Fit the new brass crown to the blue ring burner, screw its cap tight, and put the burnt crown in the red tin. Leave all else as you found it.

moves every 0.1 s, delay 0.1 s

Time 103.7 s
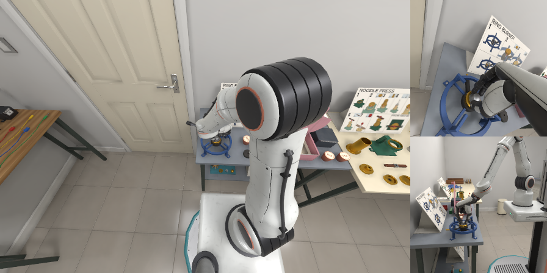C554 R512682379503600503550496587020t522543677i535581679m509587678r486557594l470556584e522535291

Rt501522494i497490496m500489496r500500496l501500496
Rt501523493i497487495m500488495r500500496l501501496
R501499499500501500500r500500496l501501496
R501499499500508500500t501521493r500500496l501501496
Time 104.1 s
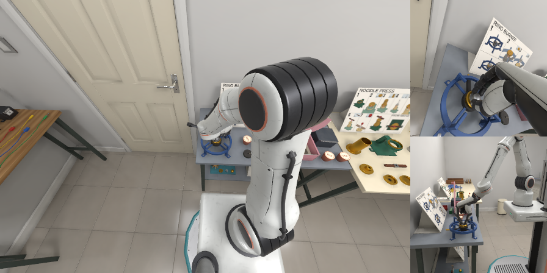C554 R511682379502600504548496588016t522546676i534581678m509586678r486557589l470556580e523535290

R501499500500517500500m499488495r500501496
R502499501500532500500i497489496r500501496l500501497
R502499501500544500500r500501496l500501497
R501499500500549500500
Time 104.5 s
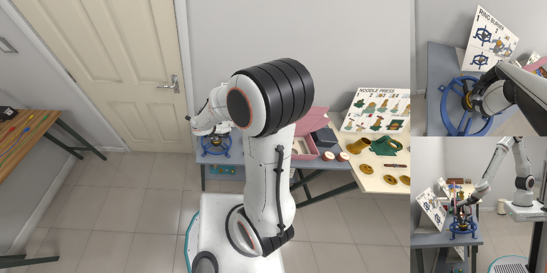C554 R512682379503600504576496565016t522545676i534580678m509585678r486558584l470557576e519537293

R501500499499552500500t502522493r500501496l500501497
R501500499499551500500
R501500498499551500500
R501500498499551500500r499502499l500501499
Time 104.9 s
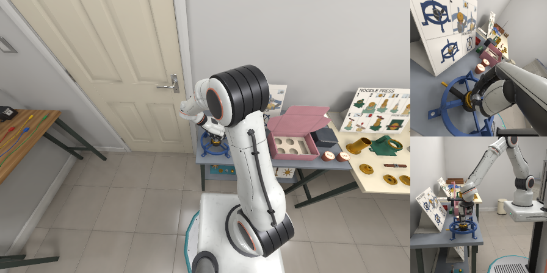C554 R512682379504600501600496495016t522546676i534580678m509586678r486559580l469559573e511547306

R502500498499552501500
R502500498500551501500
R502500497500550501500
R502500497500551501500
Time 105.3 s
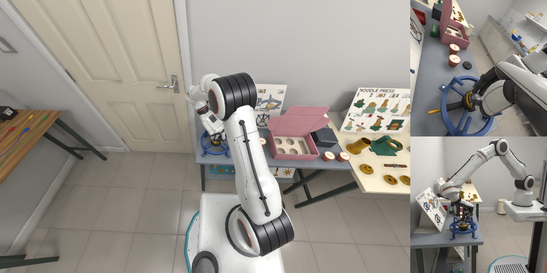C554 R512682379504600498567496426016t523546676i534581678m509585678r486560580l469560572e512559320

R502500497500551502500
R502500497500551502500
R502499497500549502500t500517495i498490496m500491496
R502499497501540501500t500507498i499497499m500497499
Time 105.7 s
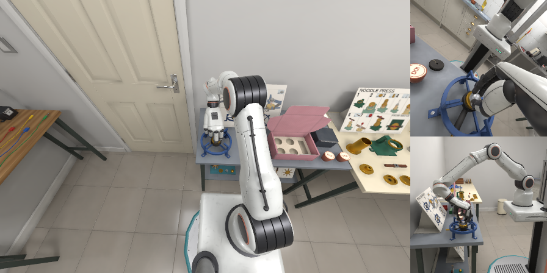C554 R512682378501600495497496400016t523545676i534580678m509585678r486560580l469560572e522564328

R502499497501527501500t501500500i500501500m500501500
R501499498501506502500t501499500i500502500m500501500
R501499499500486502500t501499500i500503500m500502500
R500498500500468500500i500503500m500503500
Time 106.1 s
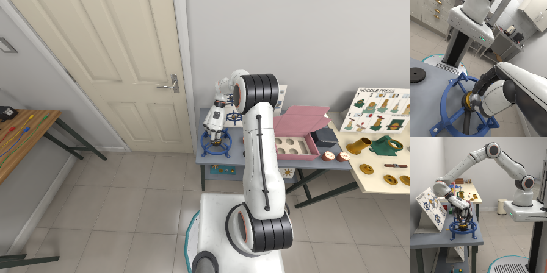C554 R512682378498600496470495405021t523542677i534582678m509586678r486560580l469560572e528563328

R500498501501455500500t499497499i500506500m500505500r500499501l500499501
R499497501501449499500i500509500r500500505l501498505
R500497500500447499500t498497500i500507500r500498505l500498504
R500498500500447498500t499500500r500498510l501498508
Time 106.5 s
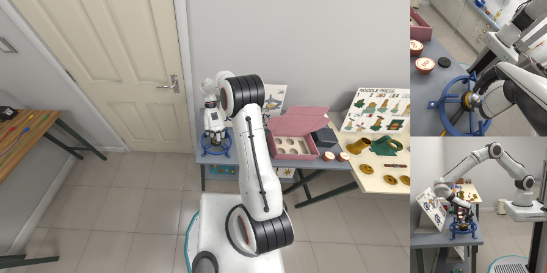C554 R512681378500600496535497406030t523539676i534589678m509591678r486560583l469558575e520563327

R500499501500448498500t499502500l500500505
R499498501500447498500r500499506l500501504
R500498500501447499500r500500503l501500502
R500498500501448499500r500500503
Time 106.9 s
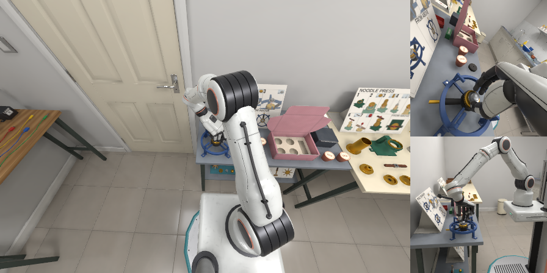C554 R512681379503600498590496457030t521541676i534592678m509591678r486557591l469558581e511555317

R500498500501448499500i500498500m500498500l501498503
R500499500501448499500t500503500i500495500m500495500
R501499499501448499500
R501500499501449500500t500503500i500495500m500495500
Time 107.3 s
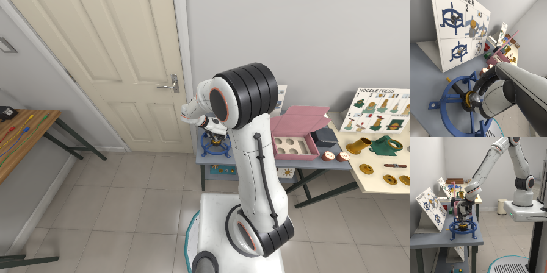C554 R512681379504600501594496533025t521542676i534588678m509588678r486557594l469556584e512544303

R500500498501450500500t500498500i500495500m500495500
R500500496500458500500i500495500m500495500
R500500495500472500500i500495500m500501500
R500500497501486501500i500495500
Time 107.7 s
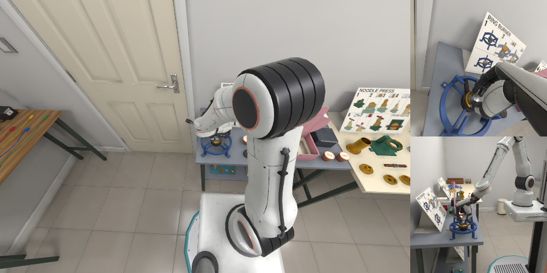C554 R512682379503600503555496583022t522541676i534583678m509584678r486557594l469556584e520536292

R499500498501494501500t500504500i499498499m500497499r500500499
R500500498t501512497i498494497m500492497r500500496l501500497
Rt501520495i498491496m500488496l501501496
R500499498500501500500t501521494i498490496m499488495r500500496
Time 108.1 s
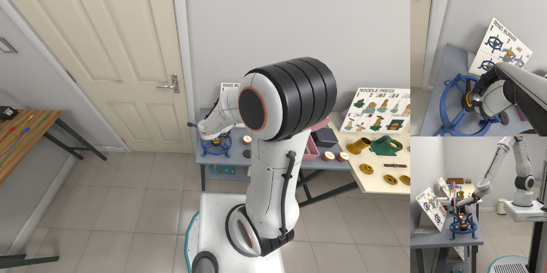C554 R512682379502600504548496588018t522544676i533581678m509584678r486557592l470556583e522535290

R500499499500508500500i498489496m499487495r500500496l501501496
R500499500500517500500r500500496
R501499500500531500500r500501496l501501497
R501499500500544500500i498491497r500501496l500501497
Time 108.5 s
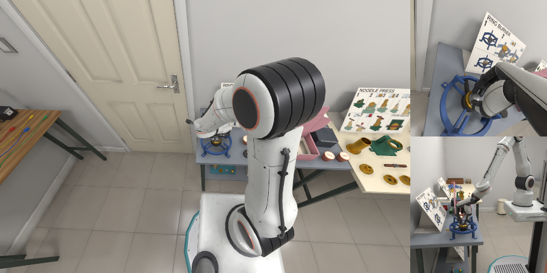C554 R512682379503600504564495577017t522544676i534580677m509584678r486557587l470557578e520536292

R500500500500550500500
R499500499500551500500r500501496l500501497
R500500499499552500500
R500500499499551501500r500501497l500501497
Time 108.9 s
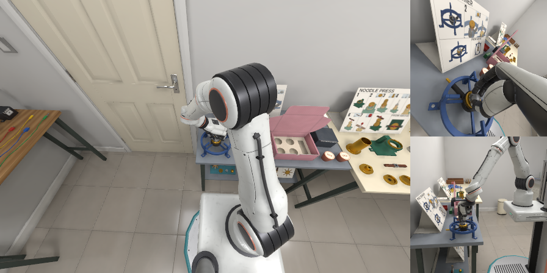C554 R512682379505600502599495514016t522545676i534581678m509584679r486558583l469558575e512544303

R501500499499552501500
R501500499500552501500i498490496r499502498
R501500499500552501500
R502500498500551501500
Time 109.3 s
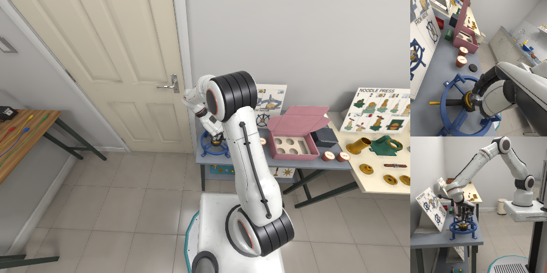C554 R512682379504600498580496440016t522545676i534581678m509584678r486560580l469559572e510556317

R502500498500551502500
R502500498500551502500
R502500498500552502500
R503500498500549501500t500516496i498493498m500490496r500501499
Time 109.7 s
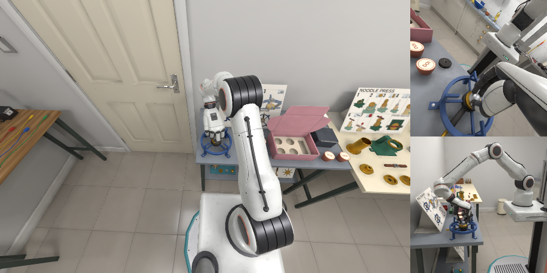C554 R512682378502600496516496401016t523545676i534580677m509584678r486560580l469559572e519564327

R503500498501540501500t500506498i499497499m500496498
R503499498501527501500t501500500i500501500m500501500r500499500
R502499499501506502500t501499500i500502500m500501500r500499500
R502499500500487502500t501499500i500503500m500502500
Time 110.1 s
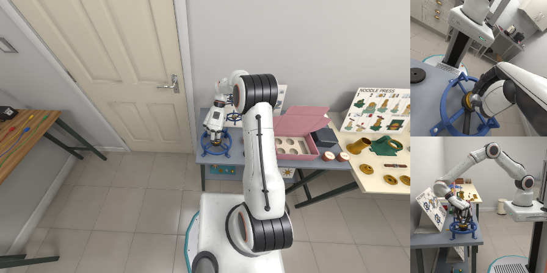C554 R512682378499600496466496406019t522542676i534581677m509585678r486560580l469559572e528563328

R501499500500469500500t501499500i500503500m500502500
R500498500501455500500t500496500i500504500m500504500
R498497500501449500500t500497500m500504500
R499497500500449499500i500505500m500504500r500499502l500499502
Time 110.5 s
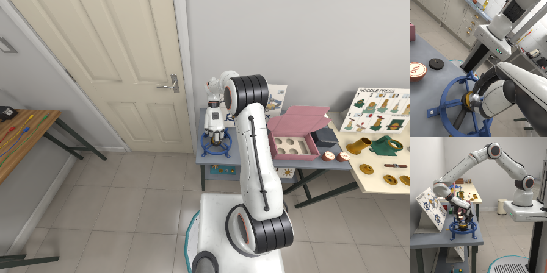C554 R512681378499600496517496401026t523540676i534585677m509588678r486560580l469559572e522564328

R499498501500448498500t499501500i500505501r500499506l500498505
R499498501500447498500t499503500r500499505
R499498500500448498500i500503500r500499509l501498507
R500498500501449498500r500499507l501500505
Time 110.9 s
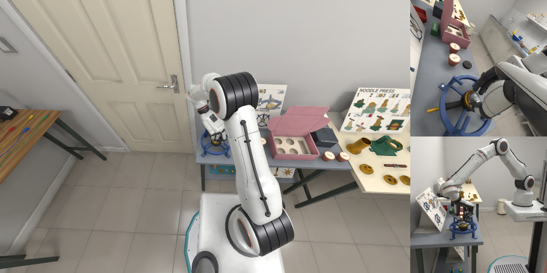C554 R512681379502600497581497441029t522540676i534590678m509591678r486558585l469557577e512558320

R500498499501448499500r500499507l500500504
R499498499501447499500t500502500i500498500m500497499l501499504
R500499499501448499500t500504500i500496500m500494499r500500502
R500500499501448499500t500504500
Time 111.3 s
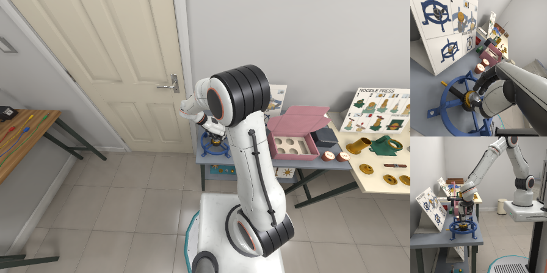C554 R512681379504600500599496514027t522542676i534591678m509590678r486557593l469556583e511547306

R501500499501448500500t499500500i500496500m500495500
R501500498500450500500t499499500i500496500m500501500
R501501497500460500500i500496500
R500500497501473501500i500496500
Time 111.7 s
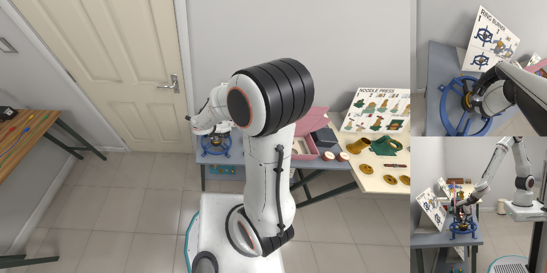C554 R512682379503600502563496577023t522542677i534585678m509586678r486557594l470555584e519537294

R500500497501486501500i500496500
R501499498501495500500i499496500
Rt500504499i499499500m500499500
Rt501511497i499496498m500496498r500500497l500501498
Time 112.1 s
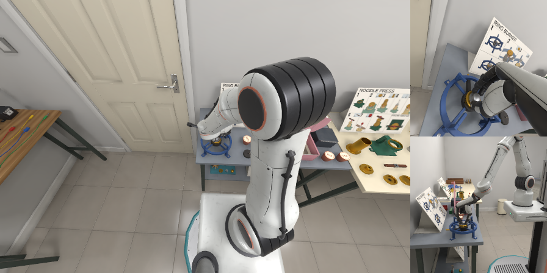C554 R512682379502600504548496588022t521542677i534582678m509588678r486557594l470555584e522535290

R500499499500501501500t501512497i499496498r500500496l501501496
R500499500500508501500r500500496
R501499500501518500500t501511497i499494498m500495498r500500496l501501496
R501499501501532500500t502514497i499493498m500494498r500500496l501501497
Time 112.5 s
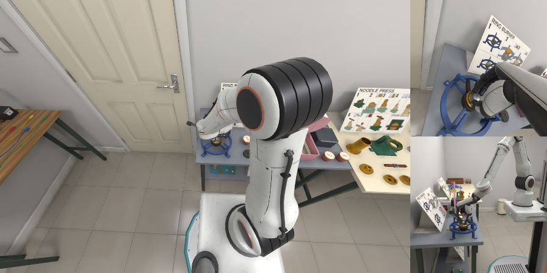C554 R512682379502600504555496583018t521545676i534582678m509586677r486557590l470556580e522535291

R501499501500544500500t502516496i498492498m499493498r500500496l500501497
R500499500499551500500t503519495r500501496l500501497
R500500500499551500500t503521494i498492497m499492497r500501496l500501497
R501500499499551500500t503521493i498490496r499501496l500501497
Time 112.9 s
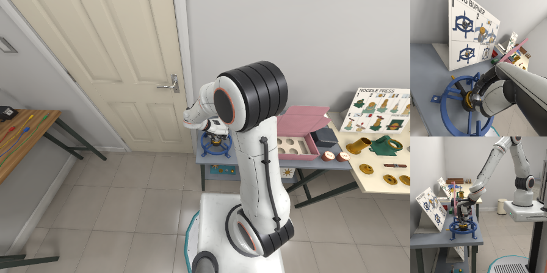C554 R512682379504600503595496532017t520546676i534582678m508586677r486558585l470558576e514541299

R501500499499551500500m500491496r499501496l500501497
R501500499499551500500t503520494r499501497
R502500498499552501500
R502500498499551501500m500490496r500502499
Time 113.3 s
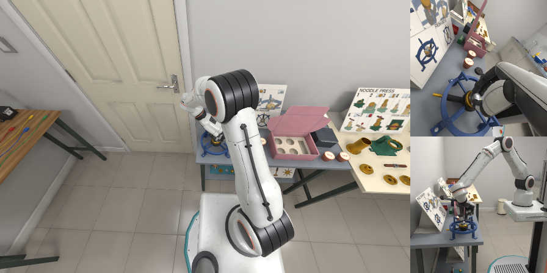C554 R512682379505600499590495457016t521547676i534582678m508586677r486559580l469559573e510553314

R502500498500551501500
R503500497500550501500
R503500497500551502500
R503500497500551502500
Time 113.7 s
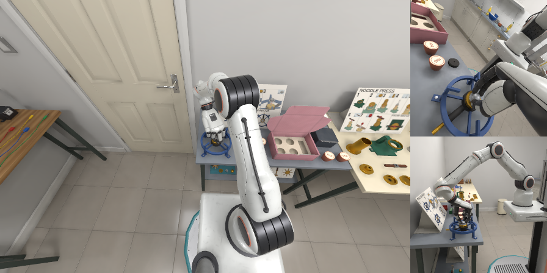C554 R512682379503600496534496406017t521546676i534582678m509585677r486560580l469559573e516563326

R503500497500549502500t502516495i498492497m500493497
R503500497500540502500t501506498i499497499m500497499
R502499497501526501500t501500500i500501500m500501500
R502499498501506501500t501499500i500502500m500501500
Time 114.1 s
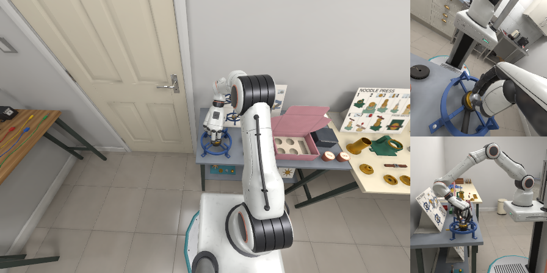C554 R512682378499600495470495405018t520544676i534581678m509586677r486560580l469559573e527564329

R501499499500487501500t501499500i500503500m500502500
R500499499500468501500t501499500i500503500m500502500
R499498500501455500500t500497500i500504500m500504500
R498497500500449500500m500503500
